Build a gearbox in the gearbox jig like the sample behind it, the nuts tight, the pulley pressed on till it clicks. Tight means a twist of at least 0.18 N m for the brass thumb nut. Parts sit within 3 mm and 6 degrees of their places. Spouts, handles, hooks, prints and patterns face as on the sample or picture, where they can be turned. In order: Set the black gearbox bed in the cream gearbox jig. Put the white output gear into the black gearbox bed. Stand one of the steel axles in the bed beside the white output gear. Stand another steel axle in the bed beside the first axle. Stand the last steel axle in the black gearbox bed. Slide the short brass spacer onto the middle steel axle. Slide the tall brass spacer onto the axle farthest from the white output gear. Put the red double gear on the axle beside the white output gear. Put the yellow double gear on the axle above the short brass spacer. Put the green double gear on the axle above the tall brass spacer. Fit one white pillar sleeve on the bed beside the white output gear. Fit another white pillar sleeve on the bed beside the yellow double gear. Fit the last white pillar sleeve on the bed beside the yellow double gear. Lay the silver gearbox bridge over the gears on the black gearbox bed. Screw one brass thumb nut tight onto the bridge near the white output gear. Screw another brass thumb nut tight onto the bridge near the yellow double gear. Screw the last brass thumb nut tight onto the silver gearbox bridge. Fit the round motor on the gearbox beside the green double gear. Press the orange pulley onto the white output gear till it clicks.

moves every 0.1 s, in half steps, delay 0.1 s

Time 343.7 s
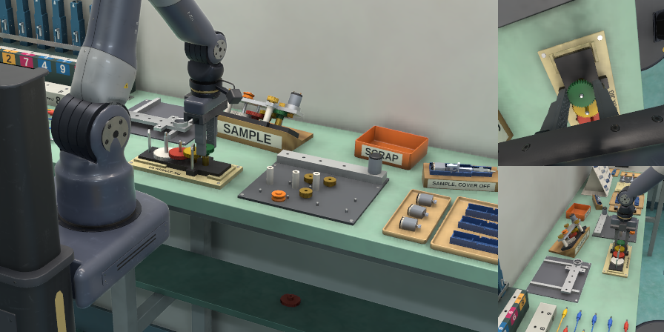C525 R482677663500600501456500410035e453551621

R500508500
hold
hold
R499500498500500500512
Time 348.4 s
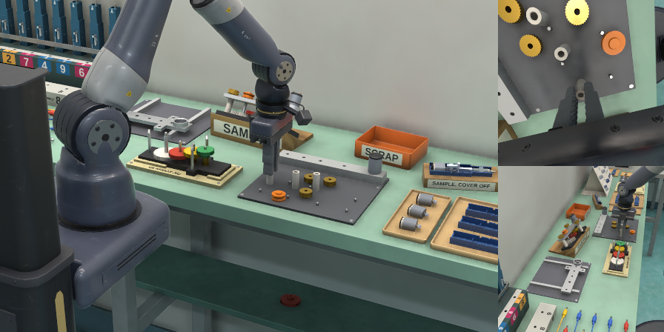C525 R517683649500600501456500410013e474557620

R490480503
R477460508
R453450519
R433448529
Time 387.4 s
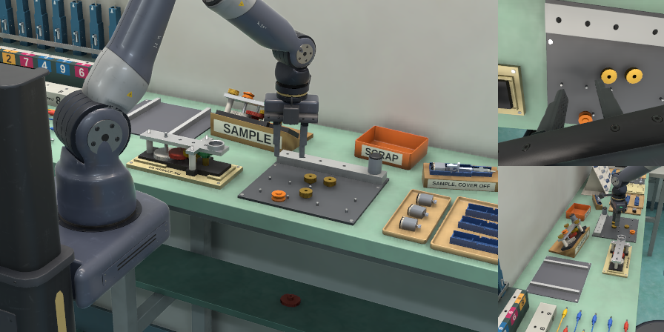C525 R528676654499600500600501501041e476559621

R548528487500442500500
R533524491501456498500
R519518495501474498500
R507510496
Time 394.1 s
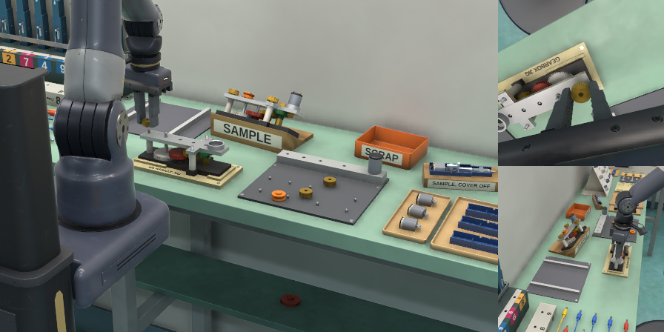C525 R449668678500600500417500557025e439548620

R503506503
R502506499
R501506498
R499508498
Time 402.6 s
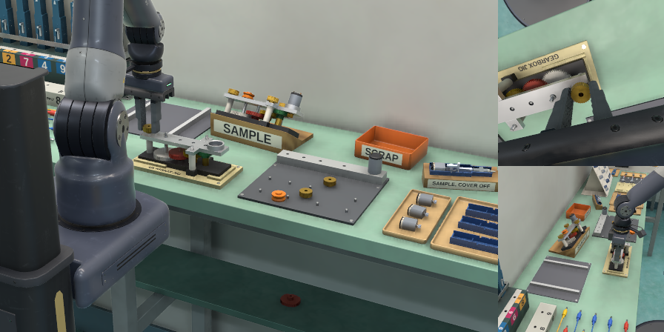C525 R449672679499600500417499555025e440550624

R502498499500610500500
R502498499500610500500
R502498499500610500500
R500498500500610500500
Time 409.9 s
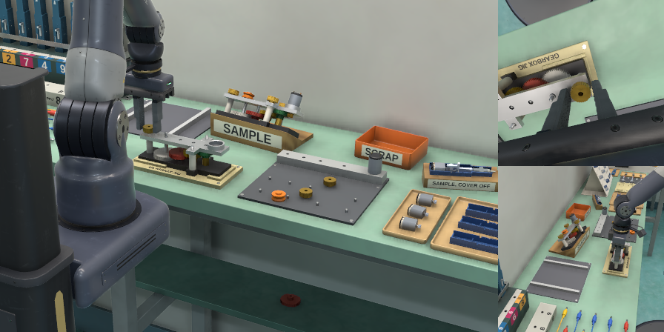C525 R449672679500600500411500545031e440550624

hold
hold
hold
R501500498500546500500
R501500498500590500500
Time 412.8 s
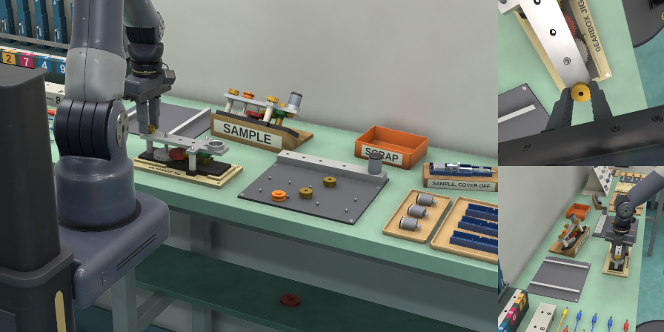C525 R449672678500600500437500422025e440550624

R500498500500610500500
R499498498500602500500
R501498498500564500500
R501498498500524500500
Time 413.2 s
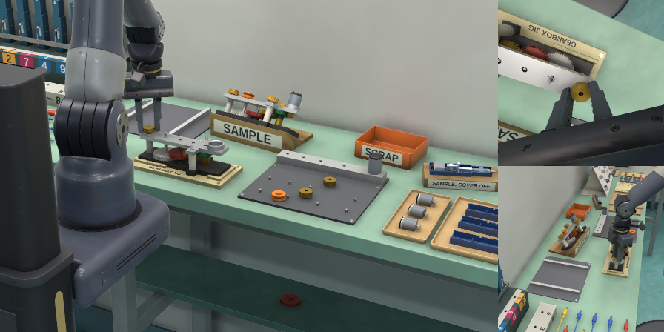C525 R449672679500600500401500487025e440550624

hold
hold
R500498500500496500510
R500498500500486500507
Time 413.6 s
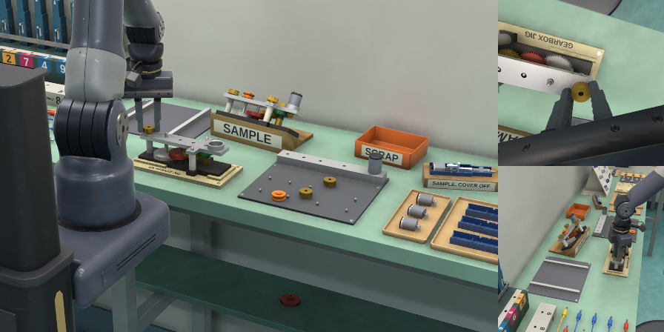C525 R449672678500600500400500491025e440550624

R501498498500450500500
R501500498500412500500
R499500498500396500500
R500500500500392500500
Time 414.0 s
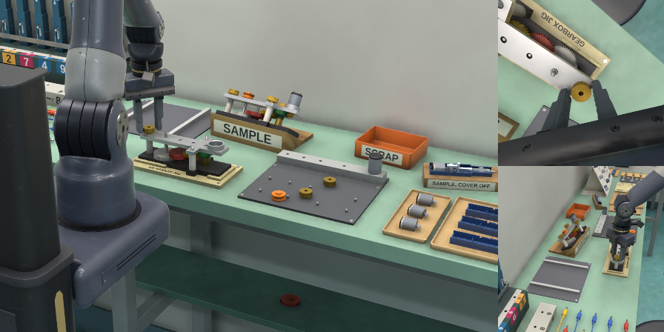C525 R449672678500600500414500448032e440550624

R502500499500392500500
R501500498500394500500
R499500498500390500500
R499500498500394500500
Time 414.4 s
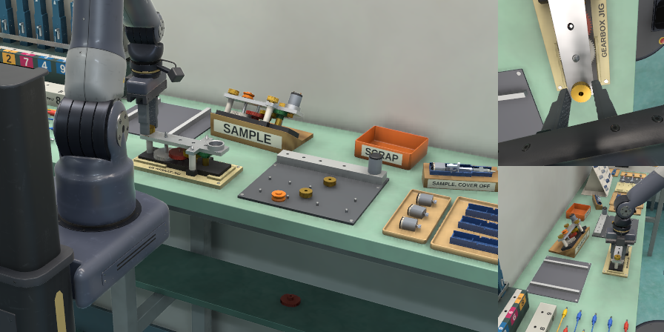C525 R449672678500600500478500402032e440550624

R502500499500392500500
R502500499500394500500
R500500500500394500500
R499500498500394500500
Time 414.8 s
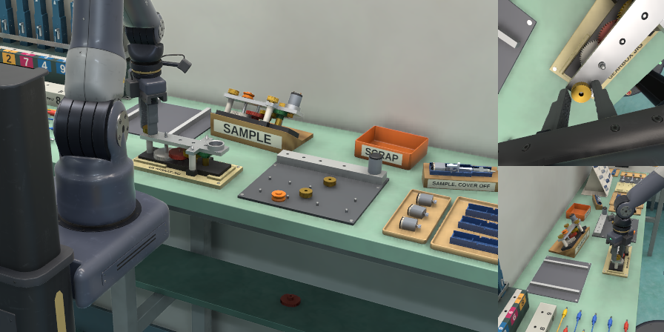C525 R449672679500600501555501416032e440550624

R501498498500392500500
R501498498500394500500
R502500499500390500500
R500500500500390500500
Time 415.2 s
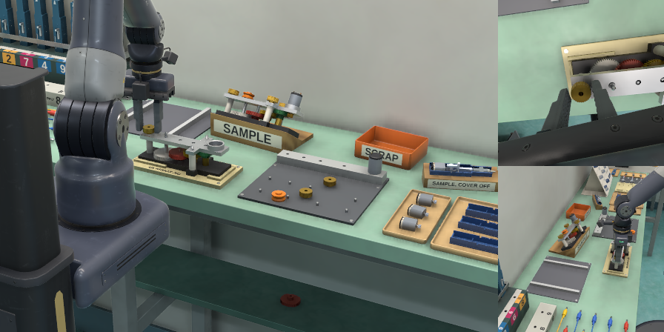C525 R449672678499600501598501482032e440550624

R499500498500392500500
R501500498500394500500
R501500498500394500500
R500500500500394500500
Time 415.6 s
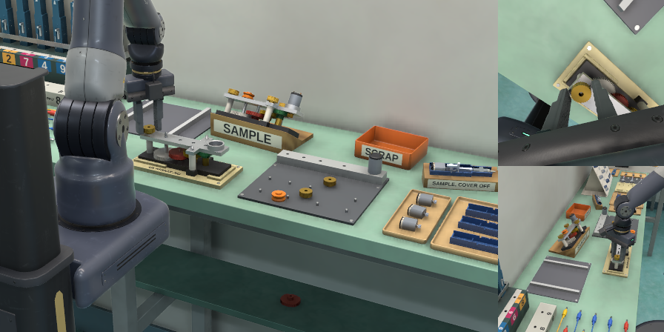C525 R449672678499600500581501559032e440550624

R500500500500392500500
R502498499500394500500
R501498498502394499500
R501500498502392499500
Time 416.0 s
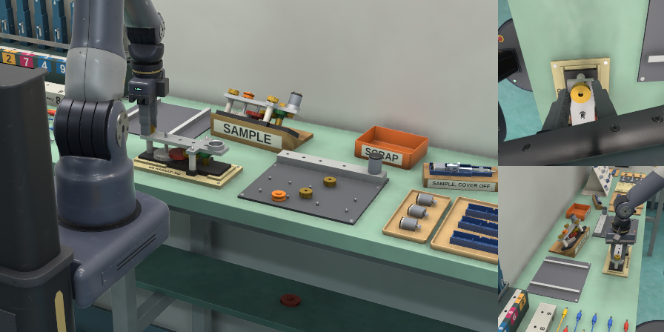C525 R449672679499600500513500599032e440550625

R501500498499394498500
R500500500499394498500
R500498500500392500500
R501498498500398500500
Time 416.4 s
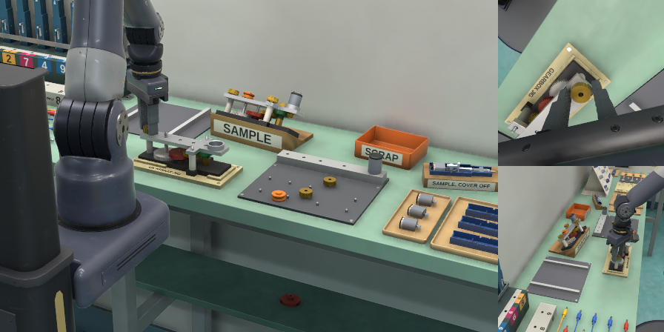C525 R449673679500600500438500578032e440550624

R501498498500432500500
R499500498500466500500
R500500500500488500500
hold
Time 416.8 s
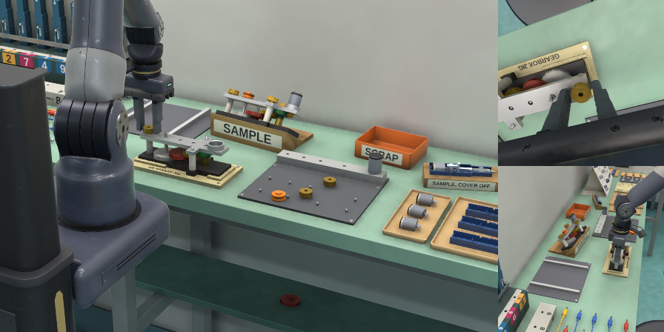C525 R449673678500600500411500545032e440550624

hold
R501500498500500500467
hold
hold
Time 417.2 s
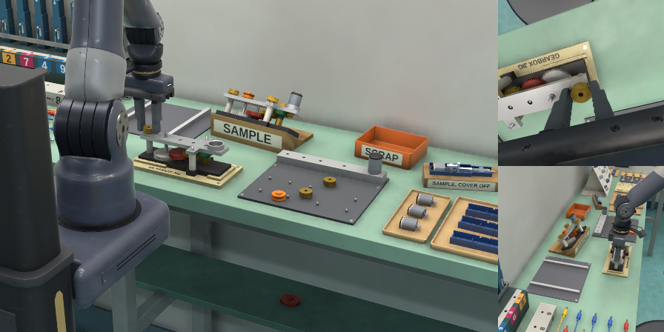C525 R449673678500600500410500544027e440550624

hold
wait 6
R502500499501546502500
R502500499501592502500
R500500500500608500500
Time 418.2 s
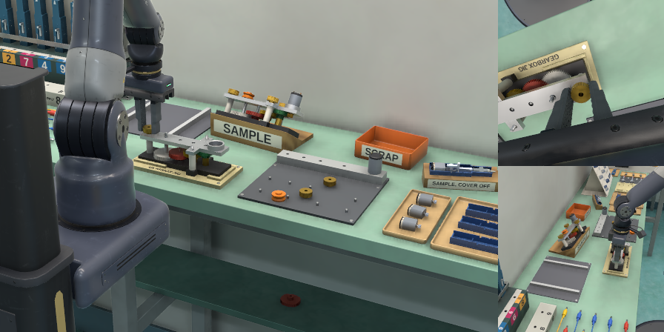C525 R449673678500600500417500555025e440550624

R499500498502610499500
R499500498502610499500
R501500498500608500500
R502500499500608500500
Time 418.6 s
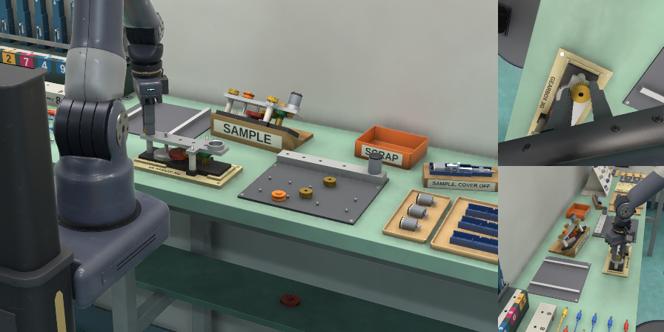C525 R449673678500600500484500599025e440550624

R502500499502610499500
R500500500502608499500
R500500500502610499500
R502500499502610499500
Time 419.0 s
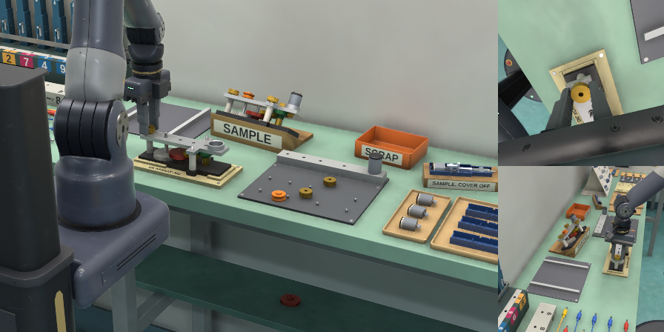C525 R449673678499600500560500580025e440550625

R502500499502610499500
R502500499500608500500
R501500498500610500500
R499500498501608498500
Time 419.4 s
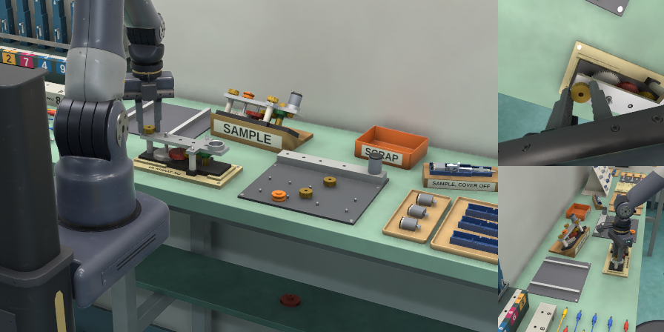C525 R449673679499600500600501510025e440550625

R499500498499608498500
R502500499500608500500
R502500499499610498500
R501500498499608498500
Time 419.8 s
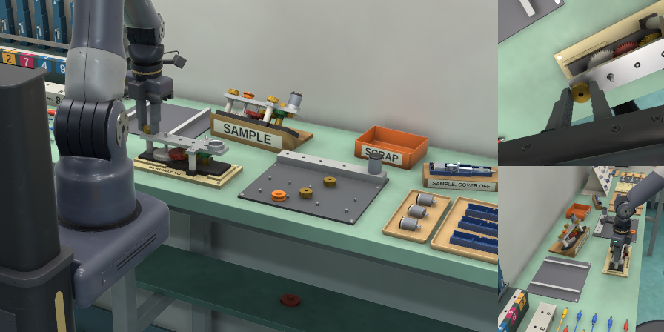C525 R449673679499600501575501434025e440550624

R501500498500610500500
R501500498500608500500
R501498498500610500500
R501498498500610500500
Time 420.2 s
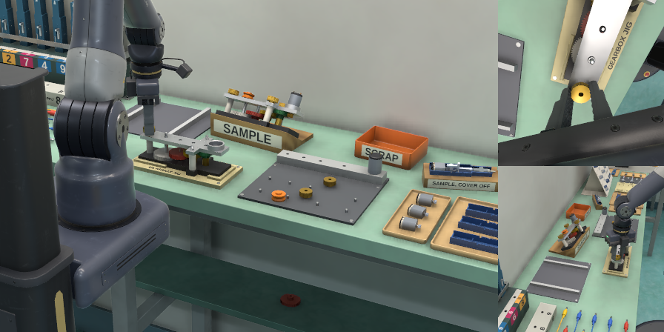C525 R449673679499600501504501400025e440550624

R500498500500610500500
R500498500500610500500
R499498498500610500500
R501498498500608500500
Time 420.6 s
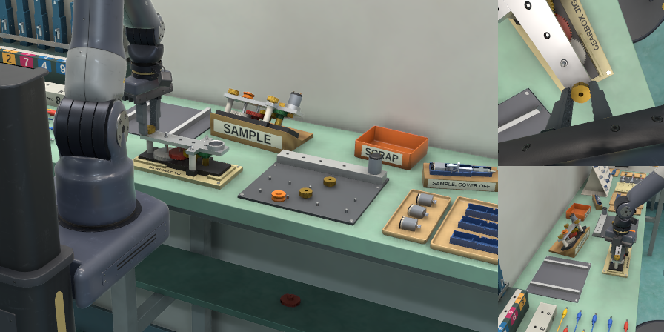C525 R449673679500600501429500429025e440550624

R501500498500474500500
hold
hold
hold
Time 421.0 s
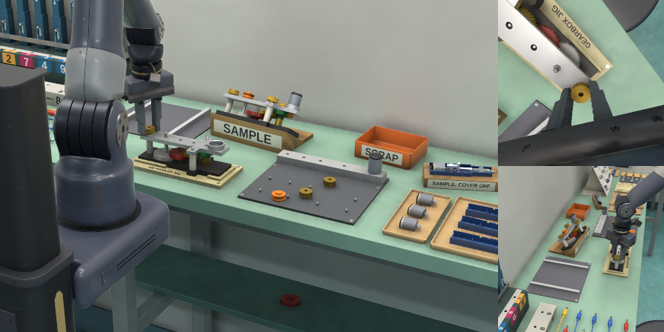C525 R449673678500600501422500438025e440550624

hold
R500500500500498500510
R500500500500498500507
hold
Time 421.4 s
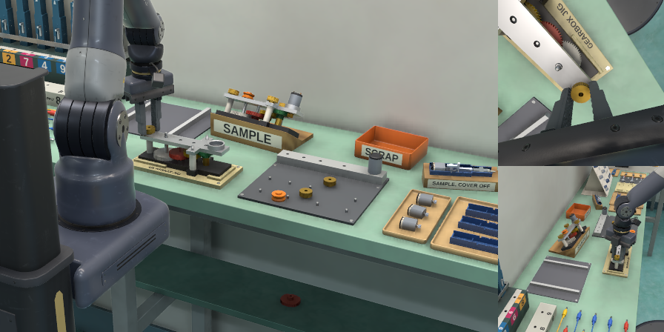C525 R449673678500600501423500436030e440550624

hold
hold
hold
R505478496
R514456492500498500500
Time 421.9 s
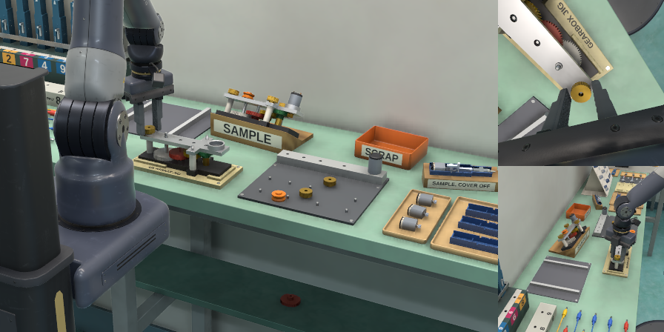C525 R449672678500600500424500435032e440550624

R542454478500484500500
R571462462500466500500
R588478451500452500500
R594492448500442500509
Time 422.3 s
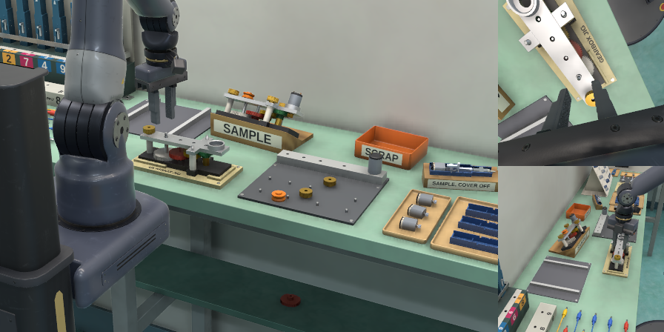C525 R460664673500600501436500423032e441547615

R592504450499436498500
R592508450498436499500
R594514450498434499500
R592518450499434498500
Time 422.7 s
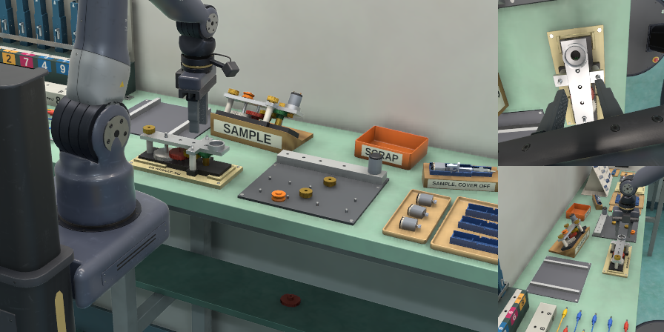C525 R480664662499600501478501402041e445547612

R592520450499434498500
R592520450498436499500
R591522453500436500500
R593526452500434500500
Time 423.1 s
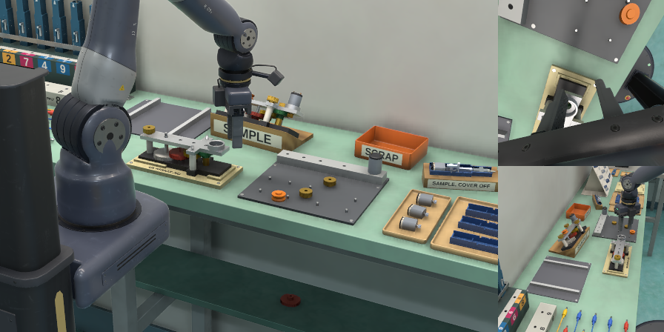C525 R500668652500600501526501404041e455549613

R591528453499436498500
R591530453499436498500
R587532454499436498500
R585536454498436499500
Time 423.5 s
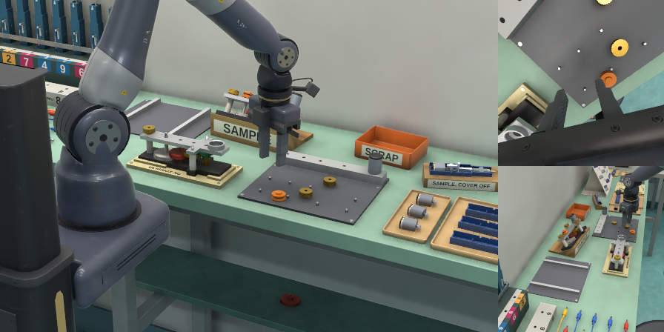C525 R520674642499600501568501427041e468553614

R571534462498446499500
R554530471499458498500
R531520483499478498500
R512514492
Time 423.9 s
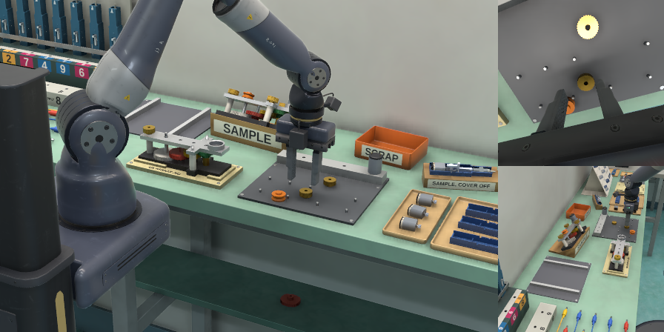C525 R534681635500600501590501456041e481559613

R503508497
hold
hold
hold
hold
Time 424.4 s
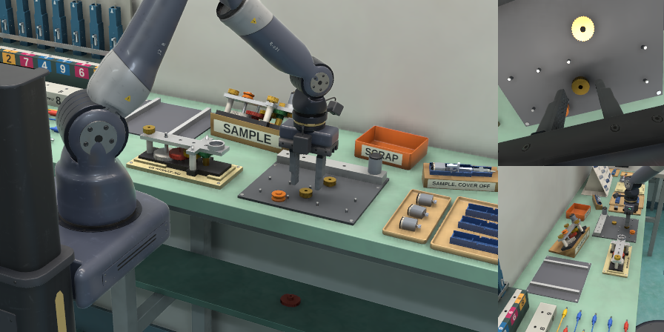C525 R535683634500600500590500456041e483561614

hold
R498498501
hold
R498498501
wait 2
R498506499502500499500
R499516498
R500524500
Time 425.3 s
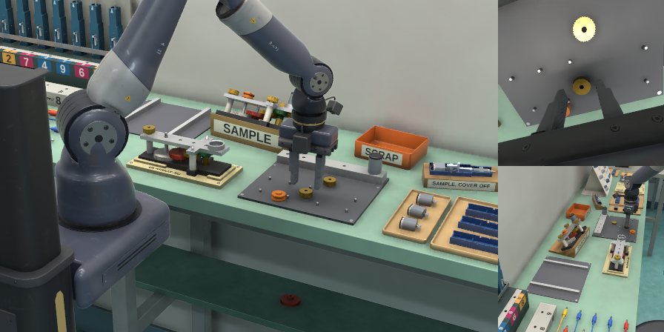C525 R535683634500600500590500456041e483561614

R500524500
R498518501
hold
hold
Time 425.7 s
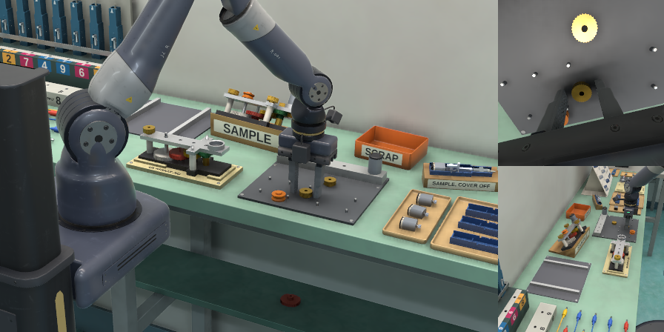C525 R535688634500600501590500456041e486563615

R499500498500500500460
R499500498500500500460
R499500498500500500460
hold
R498498501
hold
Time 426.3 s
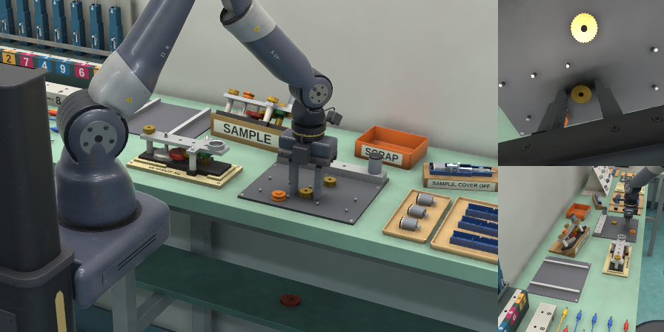C525 R535688634500600501590500456036e486563615

R500498500500500500468
R499500498
hold
hold
R493486504500482500500
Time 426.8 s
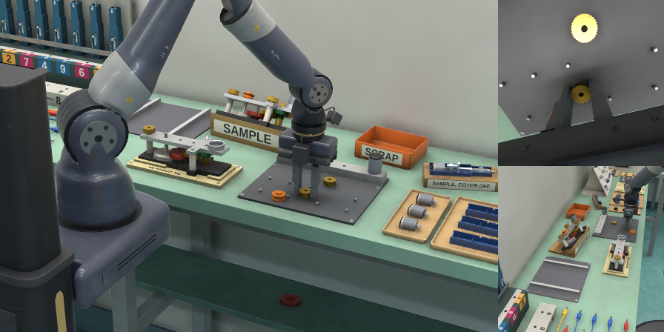C525 R535688634500600501590500456026e486563615

R484474511500460500500
R470464519500442500500
R455460527500432500500
R447460533500426500500
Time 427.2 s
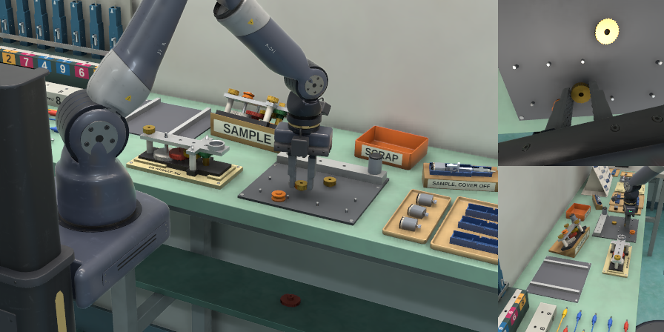C525 R531684637500600501598500481026e482560615

R445466536500424500500
R445470536500424500500
R445472536501426502500
R442474537501424502500
